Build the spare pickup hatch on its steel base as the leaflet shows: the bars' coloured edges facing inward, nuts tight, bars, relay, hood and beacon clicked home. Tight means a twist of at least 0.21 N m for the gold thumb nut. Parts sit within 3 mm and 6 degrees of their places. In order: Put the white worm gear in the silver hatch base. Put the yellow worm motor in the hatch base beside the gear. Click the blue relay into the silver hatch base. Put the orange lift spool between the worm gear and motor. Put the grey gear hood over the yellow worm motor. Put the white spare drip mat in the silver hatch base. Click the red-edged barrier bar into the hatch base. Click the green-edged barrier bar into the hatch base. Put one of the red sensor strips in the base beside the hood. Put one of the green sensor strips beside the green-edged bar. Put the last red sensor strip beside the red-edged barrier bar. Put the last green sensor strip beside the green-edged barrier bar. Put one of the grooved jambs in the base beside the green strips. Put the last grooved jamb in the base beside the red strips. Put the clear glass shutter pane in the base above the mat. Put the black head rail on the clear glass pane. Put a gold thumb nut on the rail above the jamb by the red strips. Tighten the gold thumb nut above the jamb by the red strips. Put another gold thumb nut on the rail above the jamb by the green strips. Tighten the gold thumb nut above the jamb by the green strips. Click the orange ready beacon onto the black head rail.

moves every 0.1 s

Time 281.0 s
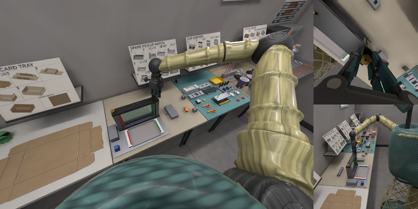C548 R497631390500600499568500573023e607539358 E489548

R501499500500550500500
R501499500500550499500e499492498
R501499500500550499500
R501499500500551499500
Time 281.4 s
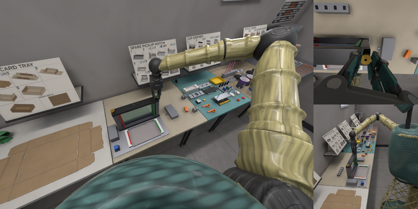C548 R497631390500600499599500516023e606535358 E489548

R501499500500549499500e496491499
R501499500500537499500
R501499500500525499500
R500500500500493500500
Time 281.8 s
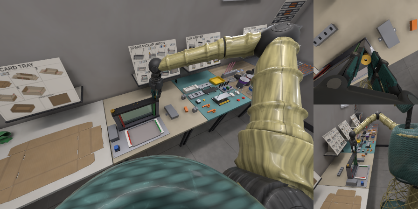C548 R497631390500600499588499452023e605532357 E489548

hold
R500500500500494500500
hold
hold
R500500500500499500517
